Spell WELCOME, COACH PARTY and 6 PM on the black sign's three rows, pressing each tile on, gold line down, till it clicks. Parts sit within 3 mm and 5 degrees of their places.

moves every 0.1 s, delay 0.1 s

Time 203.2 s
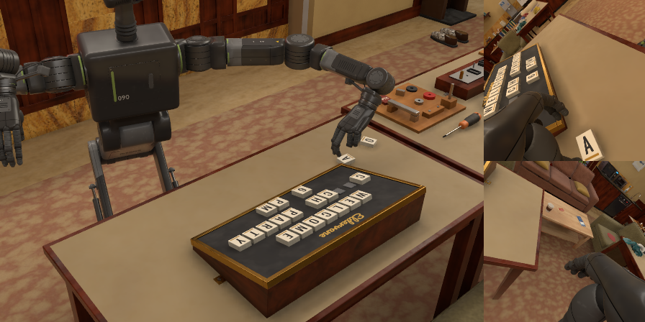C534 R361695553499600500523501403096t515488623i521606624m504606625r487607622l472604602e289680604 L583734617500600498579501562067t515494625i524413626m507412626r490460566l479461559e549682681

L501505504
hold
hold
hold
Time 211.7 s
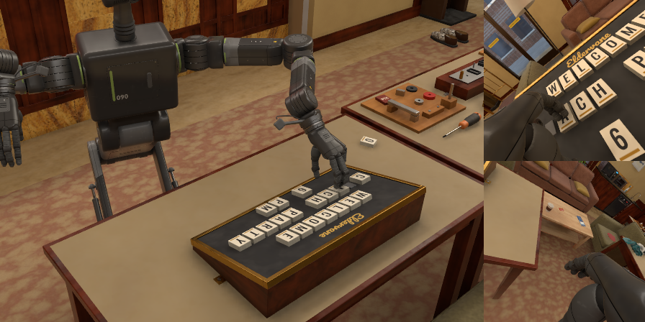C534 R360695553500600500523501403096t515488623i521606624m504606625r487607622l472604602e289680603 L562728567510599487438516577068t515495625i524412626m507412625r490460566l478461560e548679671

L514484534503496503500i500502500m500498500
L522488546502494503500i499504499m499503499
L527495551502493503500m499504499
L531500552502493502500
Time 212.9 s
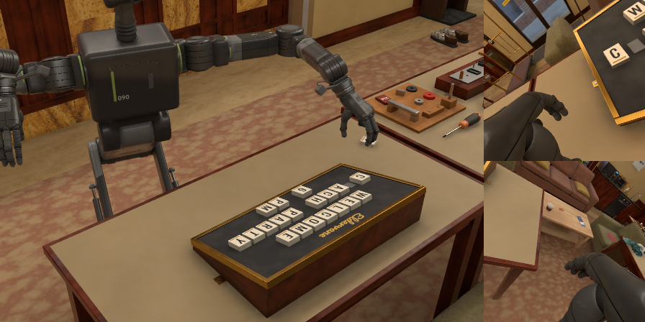C534 R361695553500600500523500403096t515488623i521606624m504606625r487607622l472604602e289680604 L592727622502600497420504559067t515495625i523412625m507412626r490460566l478461560e542685712

L529513546502494502500
L526517543502494501500
L519518533502495501500
L512515519
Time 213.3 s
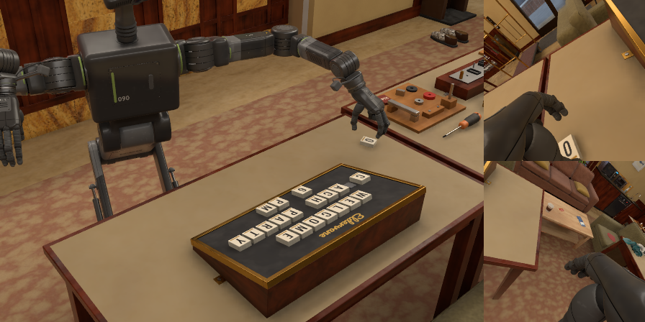C534 R361695553500600500523500403096t515488623i521606624m504606625r487607622l472604602e289680603 L603733642500600499415500552067t515495625i523412625m507412626r490460566l478461560e538688720

L505510508
L501505502500500499500
hold
hold
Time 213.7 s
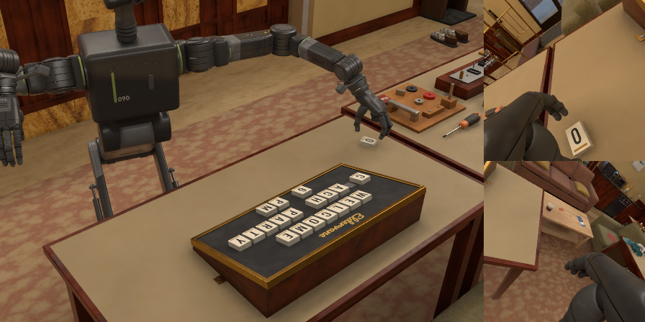C534 R361695553499600500523501403096t515488623i521606624m504606625r487607622l472604602e289680604 L607738647500600500413500550067t515495625i523412625m507412626r490460566l478461560e537688722

hold
hold
hold
L500499498
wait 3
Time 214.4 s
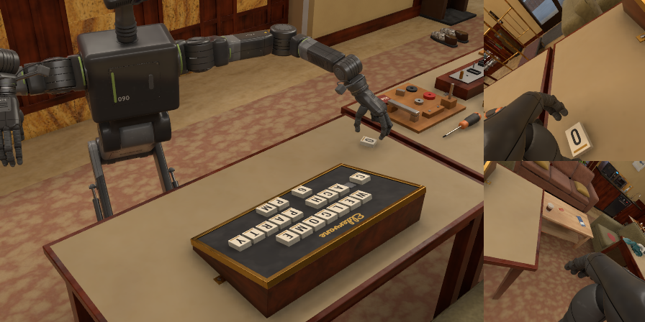C534 R361695553499600500523500403096t515488623i521606624m504606625r487607622l472604602e289680604 L607738647500600500413500550067t515495625i523412625m507412626r490460566l478461560e537688721

L499507499t500496500i500506501m500505500
L499515498
L499517499t500496500i500505500m500505500
L500512499t500496500i500504500m500505500
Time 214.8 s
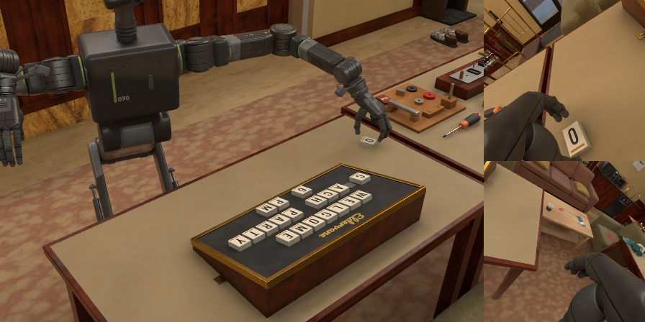C534 R361695553499600500523500403096t515488623i521606624m504606625r487607622l472604602e289680604 L607741647500600500413500550060t515492625i523417626m507416626r490460566l478461560e538688721

L500507500t500496500i500505500m500505500
L500504499t500496500i500505500m500506500
L499502500t500496500i500505500m500506500
Lt500496500i500506500m500506500
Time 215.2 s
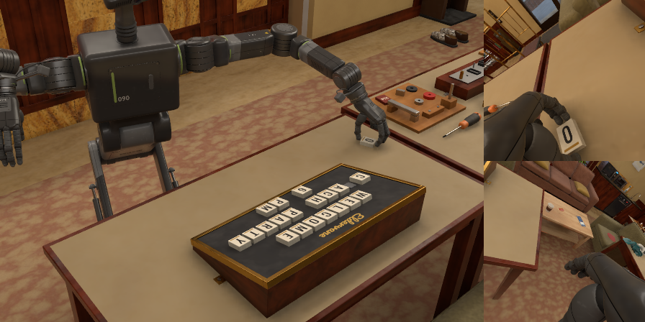C534 R361695553499600500523500403096t515488623i521606624m504606625r487607622l472604602e289680604 L607745647500600500413500550050t515487625i523423626m507422626r490460566l478461560e538688721

Lt500496500i500506500m500506500
Lt500501500i500503500m500503500
Lt501491499i500504499m500503499r500500499l501500499
Lt501481497i500507498m499507497r500500497l501500497
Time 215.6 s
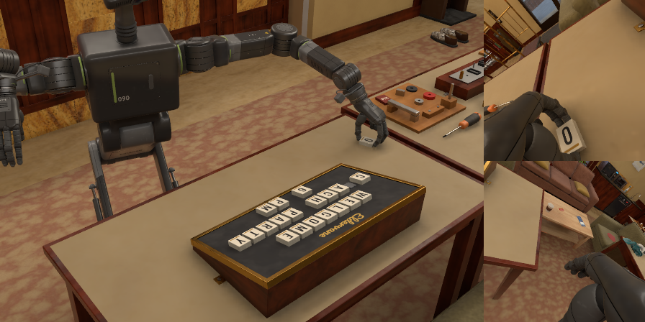C534 R361695553499600500523500403096t515488623i521606624m504606625r487607622l472604602e289680604 L607745647500600500413500550044t515486625i523428626m507428626r490460566l478461560e538688721

Lt502474494i499510497m499510496
Lt502476495r500500497l501500497
Lt502475494i499513497m500512496r500500497
L500494499t502476495r500500497l500500498
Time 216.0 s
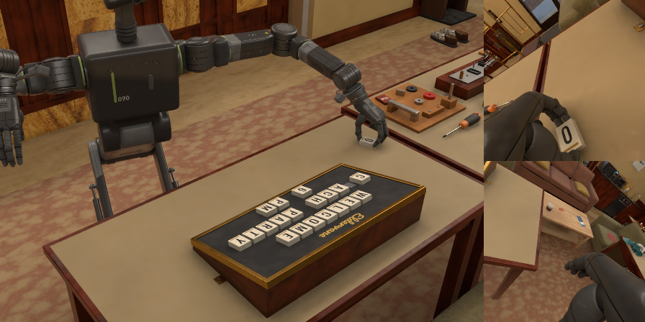C534 R361695553499600500523501403096t515488623i521606624m504606625r487607622l472604602e289680604 L607745647500600500413500550041t515483624i524428625m506428625r490460563l479461556e538688721

L500485499r500500497l500500498
L496478490500501499500
L489474475498504498500r500499497l500499498
L483474460497506497500
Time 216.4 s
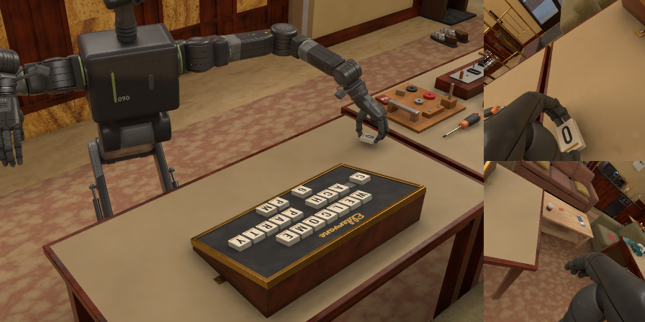C534 R361695553499600500523500403096t515488623i521606624m504606625r487607622l472604602e289680603 L606740646500600500413500550040t515483624i524428625m507428625r490460559l479460554e538688721

L480478454497507497500
L479481451497507497500r499499499l500499499
L479484451497506497500
L479486451497506497500
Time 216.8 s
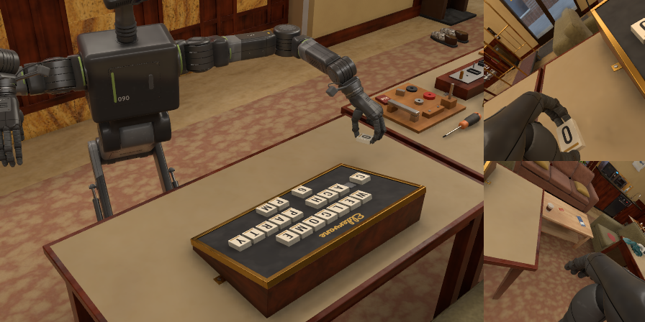C534 R361695553499600500523501403096t515488623i521606624m504606625r487607622l472604602e289680604 L599731628504600495419506558040t515483624i524428625m507428625r490459557l479459552e541686715

L479488451497507497500r500499499l500499499
L480488451497507496500
L480488451497507496500e509491469
L479489450497507496500e509489467
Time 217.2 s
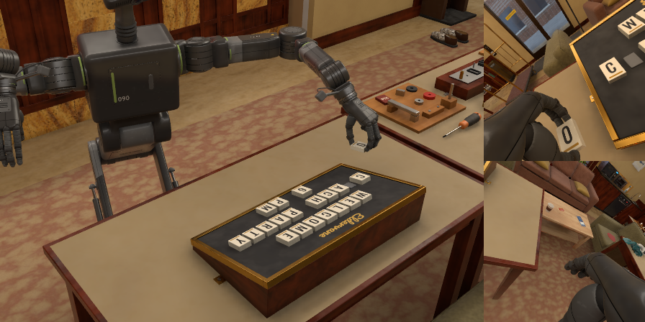C534 R361695553499600500523501403096t515488623i521606624m504606625r487607622l472604602e289680603 L591726608508599491425512565040t515483624i524428625m507428625r490458556l478458551e545684704

L480491450497506496500e507488466
L480494450497506496500
L480494450497506496500
L481497452497506496500
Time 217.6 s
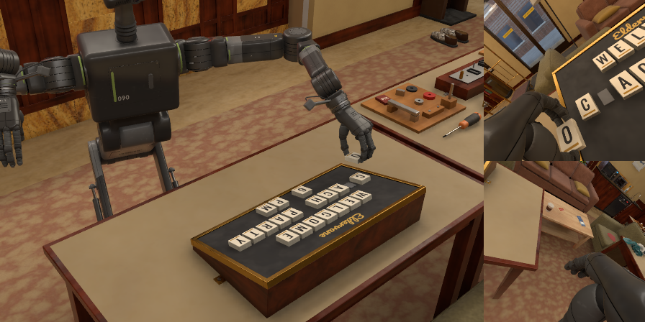C534 R361695553499600501523501403096t515488623i521606624m504606625r487607622l472604602e289680604 L583723587513598486432519571040t515483624i524428625m507428625r490458556l478458551e548680689

L484501456498506496500
L488505465498505497500
L493508478
L497506490
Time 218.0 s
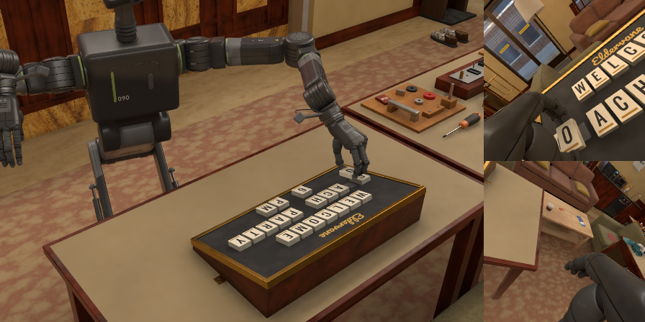C534 R361695552499600501523501403096t515488623i521606624m504606625r487607622l472604602e289680604 L577723569516597482439524575040t515483624i524428625m507428625r490458556l478458551e548678675

L500502497
hold
L500499501
hold
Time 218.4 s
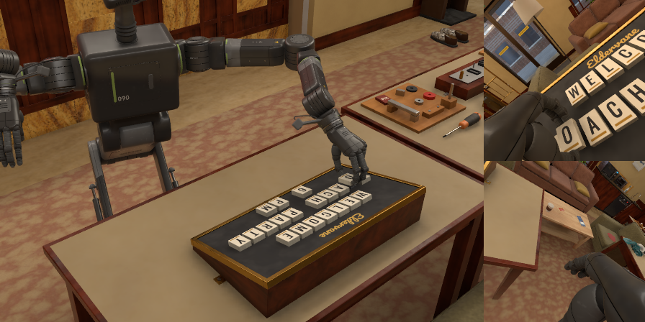C534 R361695552499600501523501403096t515488623i521606624m504606625r487607622l472604602e289680604 L576725566517597481439525576040t515483624i524428625m507428625r490458556l478458551e548679672

hold
hold
L500498502
L500498503
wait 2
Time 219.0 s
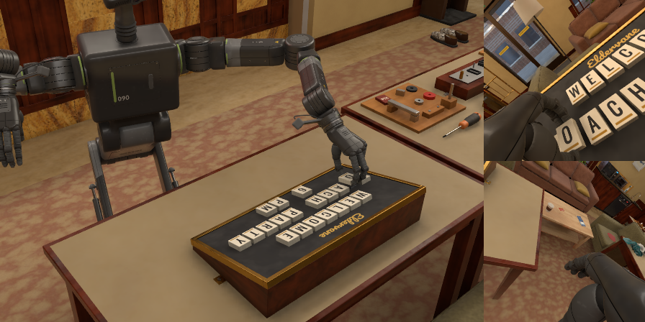C534 R361695552499600501523501403096t515488623i521606624m504606625r487607622l472604602e289680604 L577725566517597481439525575040t515483624i524428625m507428625r490458556l478458551e548679673

hold
L500503500
L500507499500499500500
L500509499
L501507499
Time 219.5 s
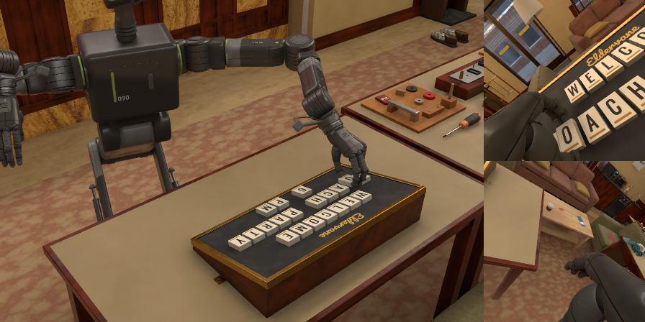C534 R361695552499600501523501403096t515488623i521606624m504606625r487607622l472604602e289680604 L577727566517597481439525575040t515483624i524428625m507428625r490458556l478458551e548679672

L501506499
L501505500
L500503500
hold
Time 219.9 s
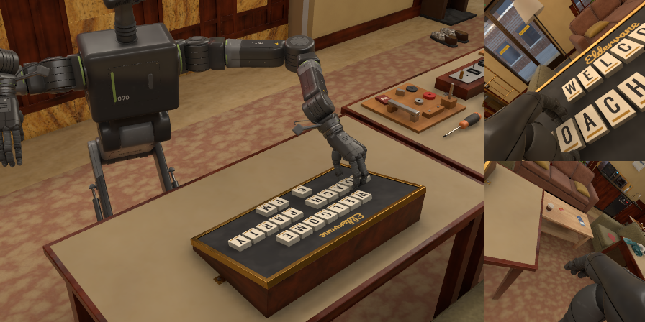C534 R360695553500600500523501403096t515488623i521606624m504606625r487607622l472604602e289680604 L577729565517597481439525575040t515483624i524428625m507428625r490458556l478458551e548680672

hold
L500501501t502481497i498510498m500509498
L500499501t501494499i499503499m500503499
L500499501t500501500i500499500m500499500
Lt500501500
L499498501t500501500i501498500m500498500
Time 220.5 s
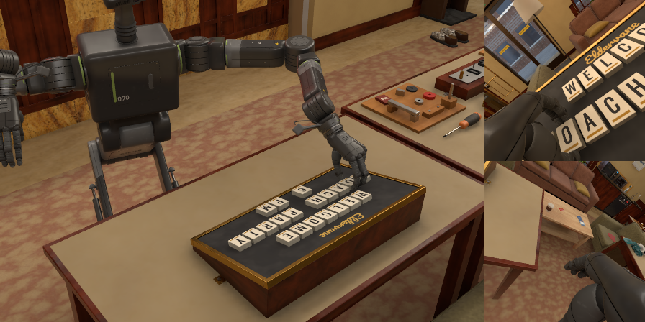C534 R361695552499600501523501403096t515488623i521606624m504606625r487607622l472604602e289680604 L577729565517597481439525575044t515485624i524427625m507427625r490458556l478458551e548680672

L499497501t500502500i500498500m500498500
L498491502t500505500i500493500m500493500r500501501l500501501
L497485505t500509500i500489500m500489500r500503503l500500503
L492487511502500502500t500507500i500489500m499489500r500502506l500501504e500492510
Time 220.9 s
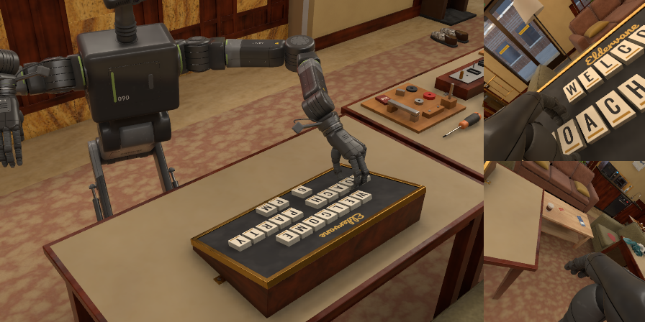C534 R361695552499600501523501403096t515488623i521606624m504606625r487607622l472604602e289680604 L576727566517597482439525575053t515489624i524421625m507421625r490458557l478458552e548680672

L487495517505501505500l501502506
L485502520507501507500t500501500r500500503l501503504
L486507519507500506500r500500502l500500502
L492510510504500504500r500500502l500500502
